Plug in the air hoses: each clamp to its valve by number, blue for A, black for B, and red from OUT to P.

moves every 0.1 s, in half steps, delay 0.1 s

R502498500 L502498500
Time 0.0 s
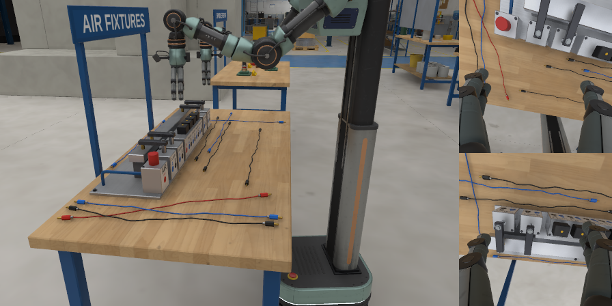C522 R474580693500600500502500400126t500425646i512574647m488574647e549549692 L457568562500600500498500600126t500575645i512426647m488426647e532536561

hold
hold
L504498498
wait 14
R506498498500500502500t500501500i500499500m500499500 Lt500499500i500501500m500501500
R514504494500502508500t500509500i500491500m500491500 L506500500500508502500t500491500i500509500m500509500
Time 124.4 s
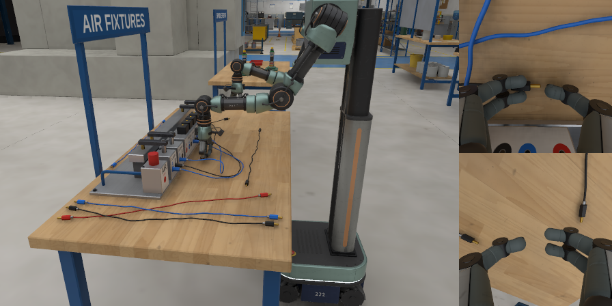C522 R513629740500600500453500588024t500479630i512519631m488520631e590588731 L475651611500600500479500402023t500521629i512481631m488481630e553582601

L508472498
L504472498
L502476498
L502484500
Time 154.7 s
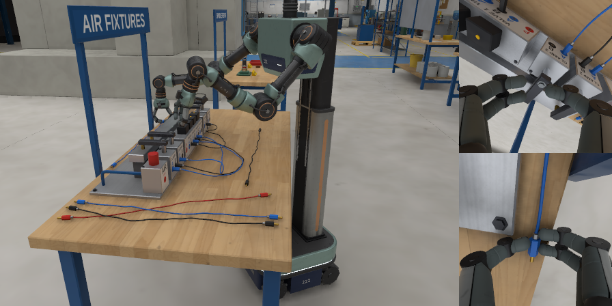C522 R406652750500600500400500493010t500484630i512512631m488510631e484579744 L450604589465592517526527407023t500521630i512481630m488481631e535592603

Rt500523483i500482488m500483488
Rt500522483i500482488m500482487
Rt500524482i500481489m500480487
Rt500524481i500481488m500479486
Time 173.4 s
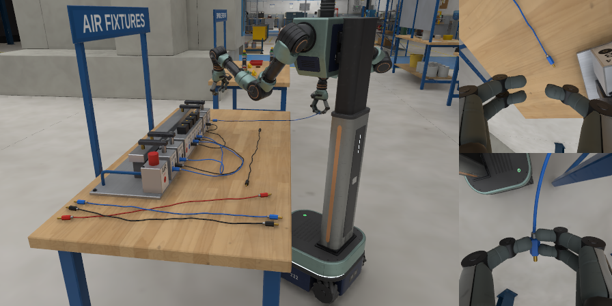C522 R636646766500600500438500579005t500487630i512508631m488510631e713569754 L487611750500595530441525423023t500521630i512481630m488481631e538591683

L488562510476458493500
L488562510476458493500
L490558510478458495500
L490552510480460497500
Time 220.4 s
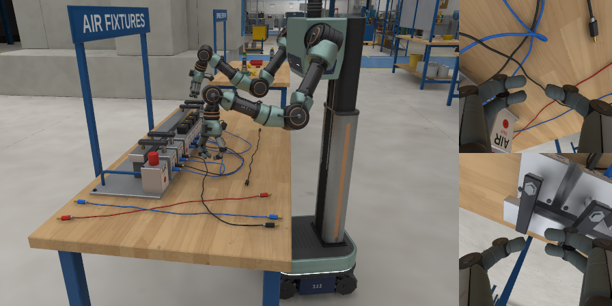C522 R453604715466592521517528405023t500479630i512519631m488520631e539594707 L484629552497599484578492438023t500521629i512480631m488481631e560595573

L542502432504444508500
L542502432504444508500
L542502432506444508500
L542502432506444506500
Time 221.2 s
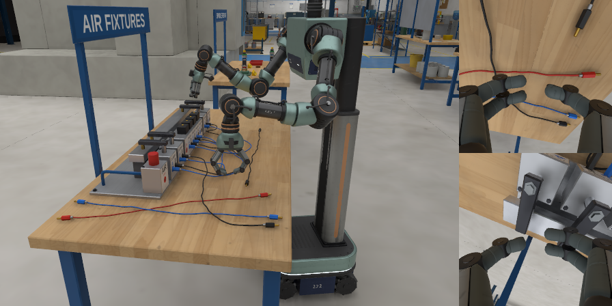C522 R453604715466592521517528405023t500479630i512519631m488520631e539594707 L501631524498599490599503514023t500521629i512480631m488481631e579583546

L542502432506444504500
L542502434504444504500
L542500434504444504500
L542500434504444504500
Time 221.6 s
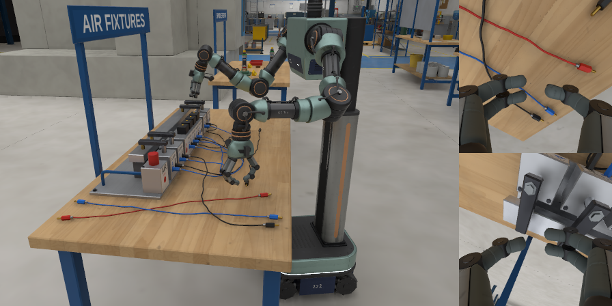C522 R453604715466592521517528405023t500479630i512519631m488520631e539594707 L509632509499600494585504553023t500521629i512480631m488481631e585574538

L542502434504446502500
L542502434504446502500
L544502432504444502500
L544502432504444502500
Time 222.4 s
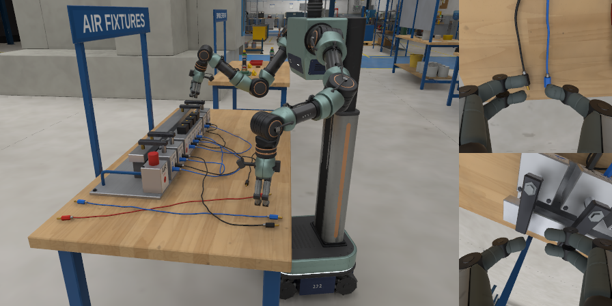C522 R453604715466592521517528405023t500479630i512519631m488520631e539594708 L525634482499600500524500597023t500521629i512480631m488481631e587564532

L510498490500488500500
hold
hold
hold
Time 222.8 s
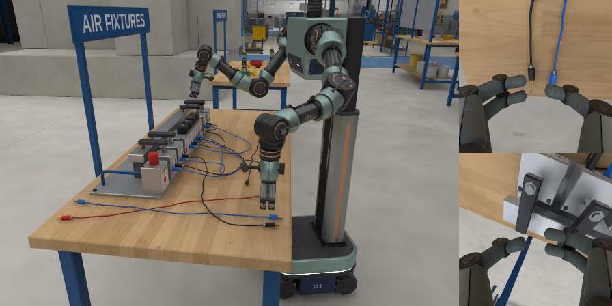C522 R453604715466592521517528405023t500479630i512519631m488520631e539594708 L527634479499600500516500599023t500521629i512480631m488481631e586563532

hold
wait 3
L502506502500498500500
L502516498500496500500
L500534496500492500500
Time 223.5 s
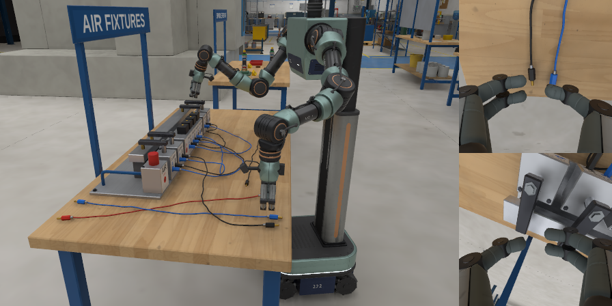C522 R453604715466592521517528405023t500479630i512519631m488520631e539594708 L527636479500600500515500599023t500521629i512480631m488481631e585564532

L500546492498490498500
L500552494498490498500
L502548496
L502540500500496500500
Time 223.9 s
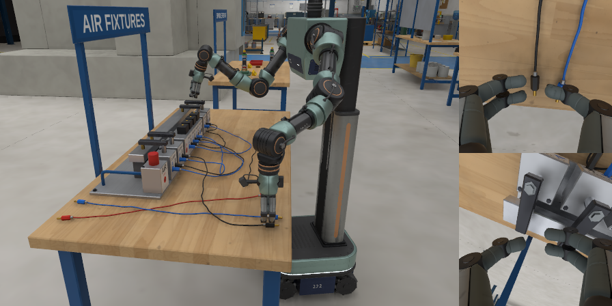C522 R453604715466592521517528406023t500479630i512519631m488520631e539594708 L526646477501600500509500600023t500521629i512480631m488481631e578568536

L502528502
L502516504
L502508504
hold
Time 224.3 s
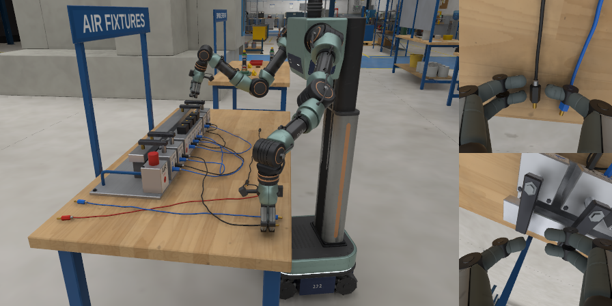C522 R453604715466592521517528406023t500479630i512519631m488520631e539594708 L526652477501600500508499600023t500521629i512480631m488481631e571569538

hold
hold
Lt500494500i500505500m500505500
hold
Li500505500m500505500
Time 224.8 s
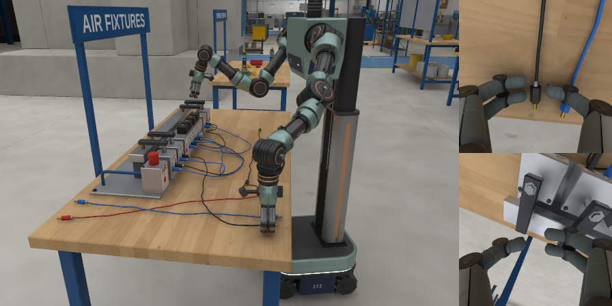C522 R453604715466592521517528405023t500479630i512519631m488520631e539594708 L526652477501600500508500600022t500520629i512481631m488482631e571569539

Lt500497501i500505500m500505500
Lt500498501i500505500m500505500
Lt500497500i500505500m500505500
L502498504t500502499i500505499m500500499
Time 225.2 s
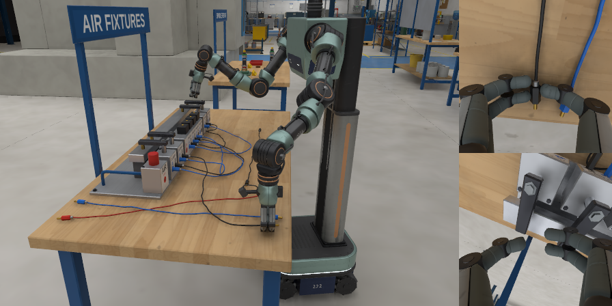C522 R453604715466592521517528405023t500479630i512519631m488520631e539594708 L526652477501600500508500600010t500515630i512487631m488487631e571569539

Li500506500
Lt500497497i500502498m500504497
Lt500495498
Li500499499m500504499
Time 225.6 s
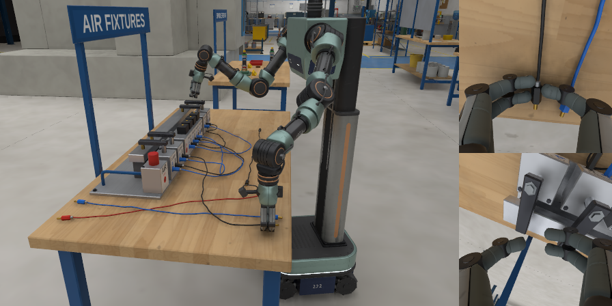C522 R453604715466592521517528405023t500479630i512519631m488520631e539594708 L526652477501600500507500600009t500516629i512492631m488488630e571569539

Lt500496499
Li500501499
hold
hold
L504490502
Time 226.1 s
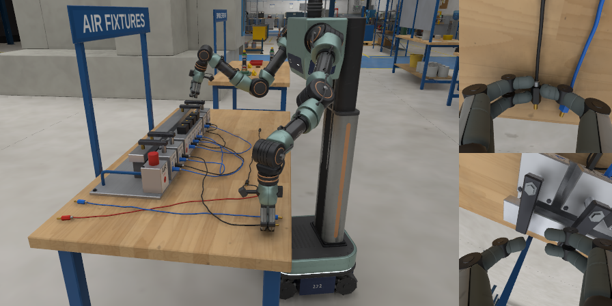C522 R453604715466592521517528405023t500479630i512519631m488520631e539594708 L526652477501600500508500600008t500514629i512490630m488488630e571569539

L502482502
L500466502
L496450502t500497499i500502500m500504498
L492438504m500505498
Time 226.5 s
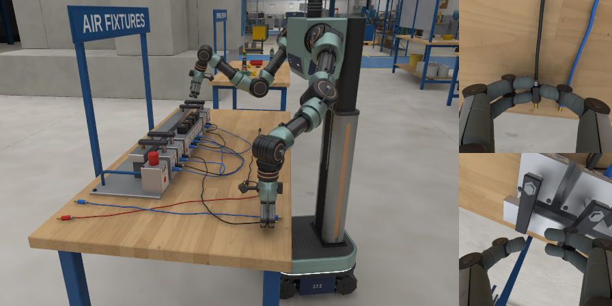C522 R453604715466592521517528406023t500479630i512519631m488520631e539594708 L526648477501600500507500600007t500514629i512490630m488489630e573569538

L490436504t500496498i500503499
L492448506t500495498i500503499m500506498
L494464504t500494497i500504499m500506497
Li500504498m500507496
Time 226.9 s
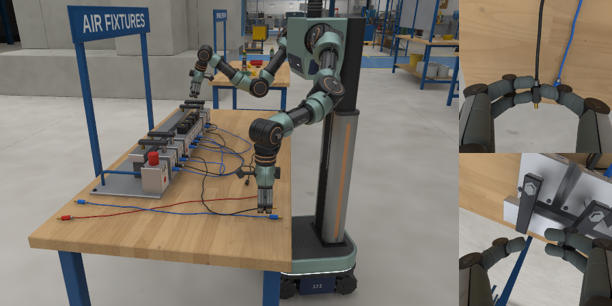C522 R453604715466592521517528405023t500479630i512519631m488520631e539594708 L524637477501600500508500600006t500514630i512491630m488489631e578566535

L500490502t500493496i500505498
hold
Lt500492495i500505497m500508495
B499499499
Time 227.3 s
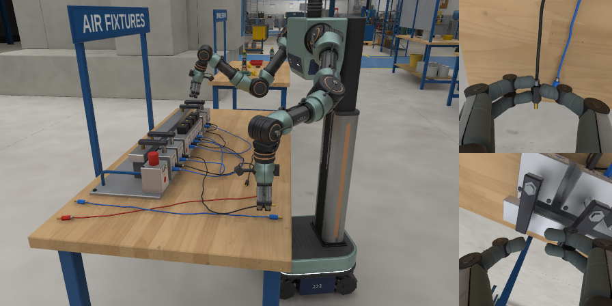C522 R453604715466592521517528406023t500479630i512519631m488520631e539594708 L523635477501600500507500600006t500514630i512491631m488490631e578565534

Lt500490495i500506497m500509495 B495493493
B487483483
Lt500490494i500507496m500510494 B478470471
B469460461
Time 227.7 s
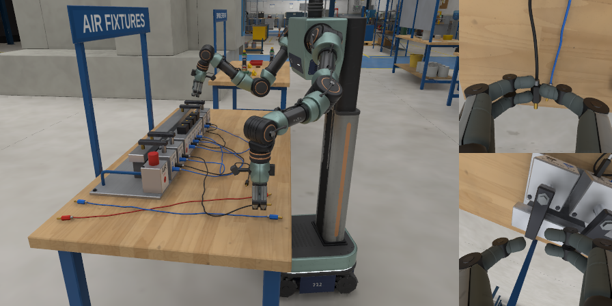C522 R457604723467592523514529405023t500479630i512519631m488520631e542594712 L520637483501600501511499599006t500513630i512491631m488489631e577565538

Lt500489493i500508496m500511493 B464454454
B463453453
B466456455
L500508494500500500500t500487492i500509495m500513492 B470462461
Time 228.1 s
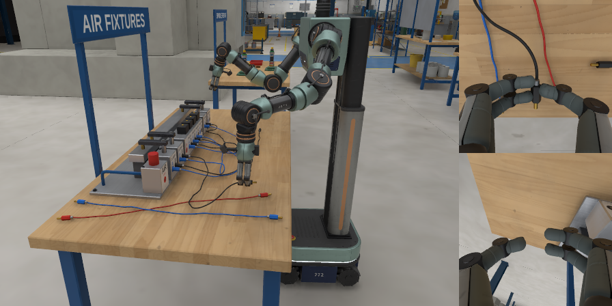C522 R481604764470592526501528404023t500479630i512519631m488520631e561594739 L512634518500600500524500597006t500513630i512491631m488489631e575565561

B478473471
B488484483
Lt500486490i500510494m500514491
L498504496
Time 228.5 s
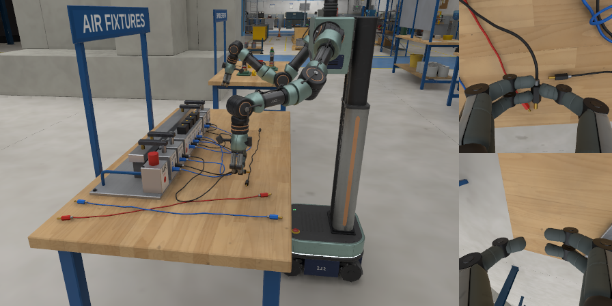C522 R496604784472592528494528404023t500479630i512519631m488520631e577594756 L508634536500600499531501595006t500513630i512491631m488489631e574566578

hold
hold
Lt500484489i500511493m500515490
hold
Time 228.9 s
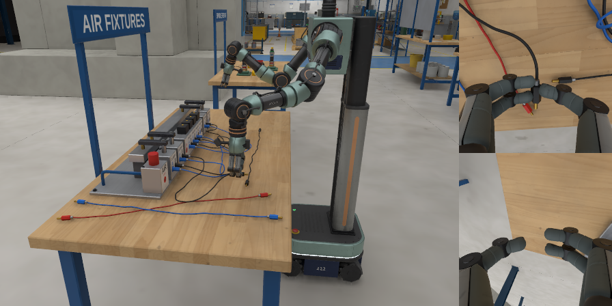C522 R494604782472592529494528404023t500479630i512519631m488520631e576594755 L507636535501600500531500595006t500513630i512491631m488489631e574566578

hold
Lt500483488i500512492m500516489
hold
hold
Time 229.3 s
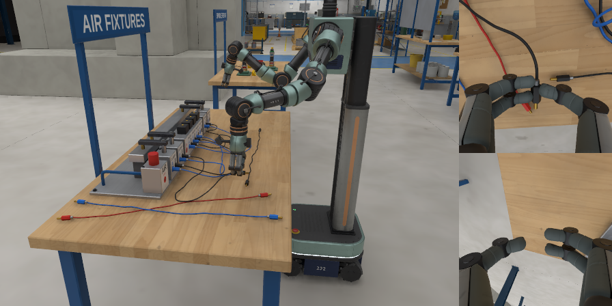C522 R494604783472592529494528404023t500479630i512519631m488520631e576594756 L508635535501600500531500595005t500513630i512491631m488489631e574565578

Lt500482487i500513492m500517488
L504494506500502500500
L501496516498508500500t500481486i500514491m500518487
L497496528498518500500
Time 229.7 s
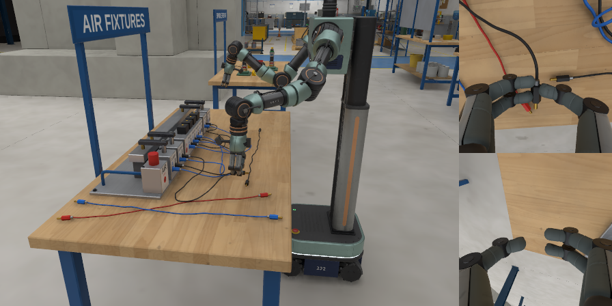C522 R494604783472592529494528404023t500479630i512519631m488520631e576594756 L507635536501600500532500595005t500513630i512491631m488489631e574566578

L494496548496534500500
L490494564496546500500t500480485i500515491m500519487
L487494577496552500500
L485492581496554500500t500479484i500516490m500520486
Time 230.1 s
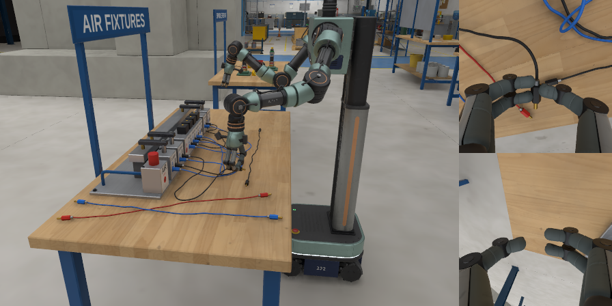C522 R494604783472592529494528404023t500479630i512519631m488520631e576594756 L505635546500600496555503584005t500513630i512491631m488489631e579567577

L485494583496556498500
L485494581496556498500t500478483m500521485
L483494583494558498500
L485492581494556496500t500478482i500517489
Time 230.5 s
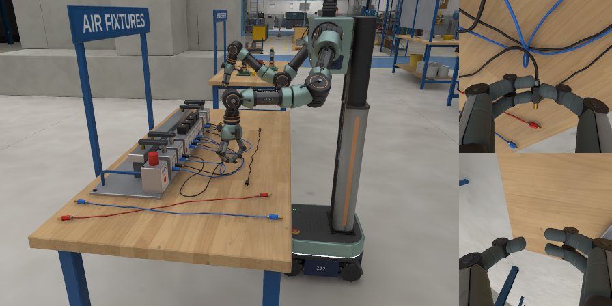C522 R494604783472592529494528404023t500479630i512519631m488520631e576594756 L501634563499600493583505555005t500513630i512492631m488490631e581572579

L485492581496556496500
L485494579496554496500t500477481i500518488m500522484
L485496581494556494500
L485494581494556494500t500476480m500522483
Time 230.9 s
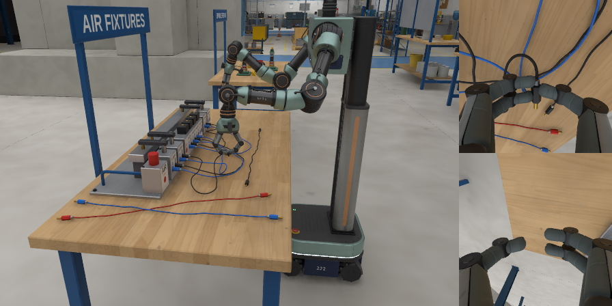C522 R494604783472592529494528404023t500479630i512519631m488520631e576594756 L498634579499599489598503517005t500513631i512492631m488490631e579579585

L485492581494556494500
L485494583494556494500t500476478i500519487m500523482
L485494581494556492500
L483494581494556492500
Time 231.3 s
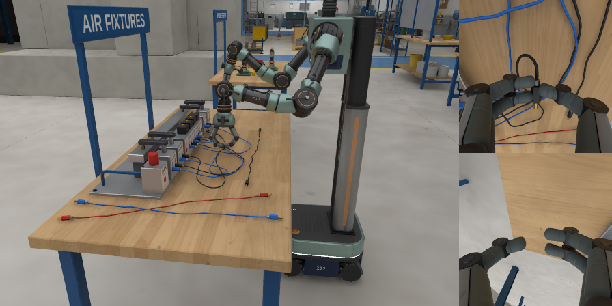C522 R494604783472592529494528404023t500479630i512519631m488520631e576594755 L494633596498599485597499477005t500513631i512492631m488490631e574588597

L483494581492556492500
L485494583492558492500
L485494583492558490500
L485494581492556490500
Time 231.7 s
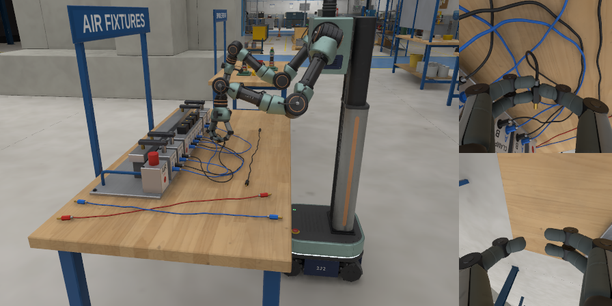C522 R494604783472592529494528404023t500479630i512519631m488520631e576594755 L490632612497598481580491440005t500512630i512492631m488490631e569595613

L485494581494556490500
L485496579494556488500
L485494579492554488500
L485494579492554488500
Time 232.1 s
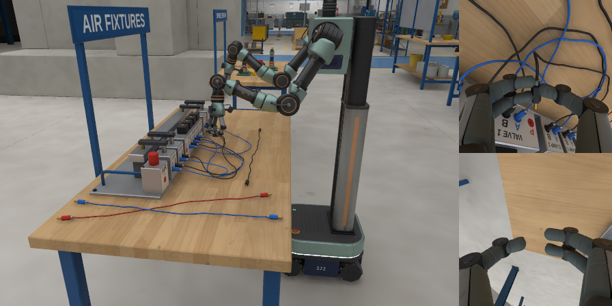C522 R494604783472592529494528404023t500479630i512519631m488520631e576594755 L486631628497597477549482415005t500512630i512492631m488490631e565597630

L485494581492556488500
L483496581492554488500
L485496579494552488500
L485500573494548488500
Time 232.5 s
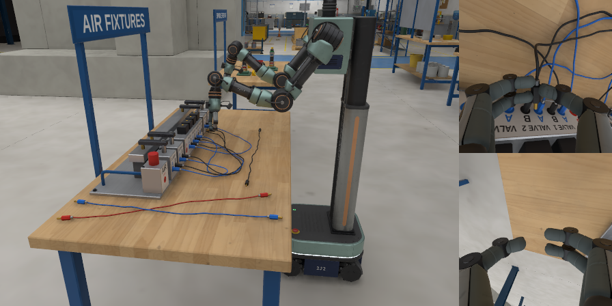C522 R494604783472592529494528404023t500479630i512519631m488520631e576594755 L482631645495596473511474404005t500512630i512492631m488490631e561596647

L484512557494538490500
L485526541496528492500
L487538522498514496500
L488540508
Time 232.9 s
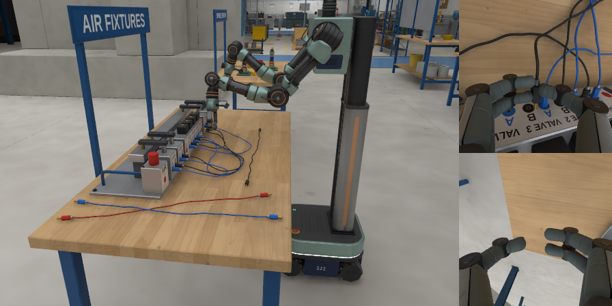C522 R494604783472592528494528404023t500479630i512519631m488520631e576594755 L479635656495595471485470406005t500512630i512492631m488490631e559593658

L492530502
L496518500
L500506500
hold
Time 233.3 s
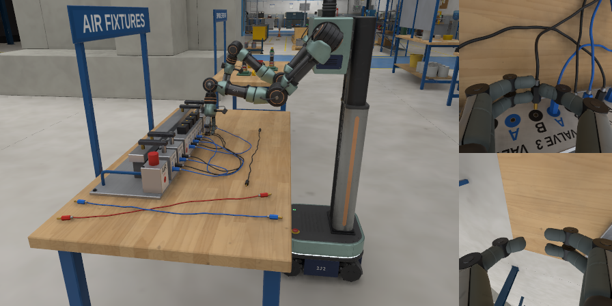C522 R494604783472592529494528404023t500479630i512519631m488520631e577594755 L477641657495595470484470406005t500512630i512492631m488490631e558592658

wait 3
L502498498
hold
L502498498
hold
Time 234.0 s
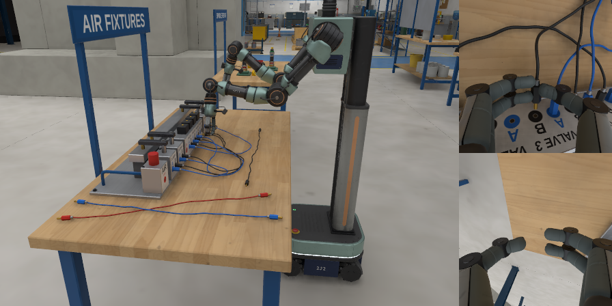C522 R494604783472592529494528404023t500479630i512519631m488520631e577594755 L477641657495595471485470406005t500512630i512492631m488490631e558592658

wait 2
L498498500500502500500
L494498500
L490498500500502498500t500476478i500519488m500524481
L486498502
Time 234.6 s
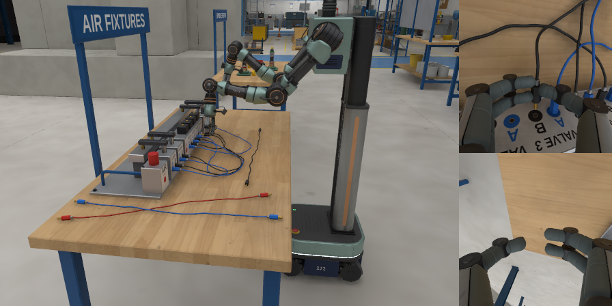C522 R494604783472592529494528404023t500479630i512519631m488520631e576594755 L476641656495595471484470406005t500512630i512492631m488490631e557592658

L484498503
L484498503
L484498503
L480496503502502500500
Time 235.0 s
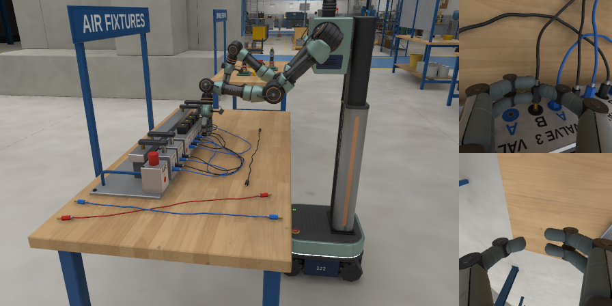C522 R494604783472592529494528404023t500479630i512519631m488520631e577594755 L472641657496595470483470406005t500512630i512492631m488490631e553588658

L476494505
L468494505
L462494507
L456492508500500504500i500521484m500522485
